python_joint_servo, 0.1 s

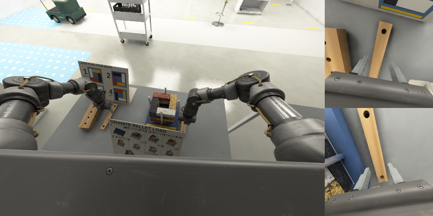R joints 73 16 -121 90 -54 -16 -8, 444 -147 57, 0 0 -100, -14 -99 0, 50. L joints 71 42 -115 66 -50 1 -74, 521 443 58, 0 0 -100, -20 -98 1, 58. Torso joints 918. Base. Camera 118 4 798, 52 2 -86, 4 -100 0
right.servo_j([1.274, 0.273, -2.116, 1.572, -0.944, -0.286, -0.140])
right.gripper.move(0.050)
left.servo_j([1.236, 0.739, -1.999, 1.155, -0.877, 0.023, -1.298])
left.gripper.move(0.058)
torso.move(0.918)
base.move(0.000, 0.000, 0.000)

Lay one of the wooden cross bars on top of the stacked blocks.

left.servo_j([1.232, 0.743, -1.997, 1.155, -0.867, 0.017, -1.299])
